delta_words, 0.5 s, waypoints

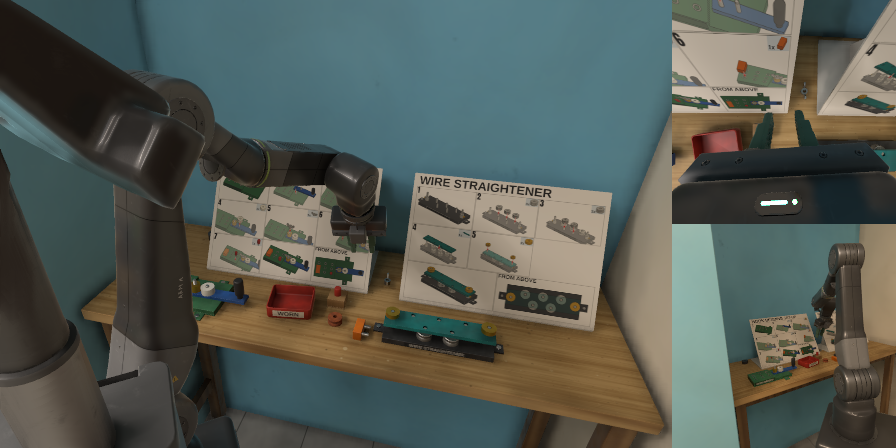R 66 518 806, 14 91 40, 99 -8 -14, 30. Base. Camera 659, 1 50 87, 100 -1 0

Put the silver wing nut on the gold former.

R right 62 down 73 away 21 tipaway 9 cw 7 tipleft 3 B500500500
